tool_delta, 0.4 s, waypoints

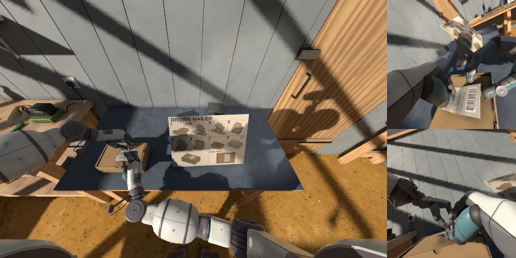R -352 604 322, -68 27 68, 39 -66 65, 28, tips 22 34 153, 30 82 155, 6 82 155. L -381 625 409, 16 99 1, -81 14 -57, 0, tips 21 -54 152, 29 -66 155, 6 -63 153. Base. Head 0 49. Camera 1518, 0 75 66, 100 0 0

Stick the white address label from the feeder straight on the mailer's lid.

R495522429500500500511t499493500i500508500m500507500 L500501512500500500501t502486495i499512495m500502498 B500500500 E501500
